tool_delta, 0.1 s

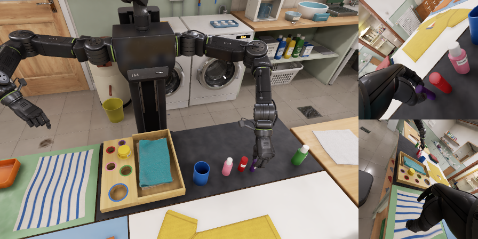R -520 543 538, 0 100 0, 93 0 -37, 33, tips 13 8 104, 13 70 105, 6 37 62, -8 34 55, -18 33 50. L 313 652 449, 0 100 0, -6 0 100, 13, tips 13 -24 105, 20 -50 105, 6 -50 106, -8 -34 53, -17 -33 47. Base. Camera 715, 1 69 73, 100 -2 0

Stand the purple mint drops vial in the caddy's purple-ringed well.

R500500500500500500499t500499500i500500500m500500500l500500500 L500500479500500500487t501487496i499505499m499507497r500500498l500500498 B500500500
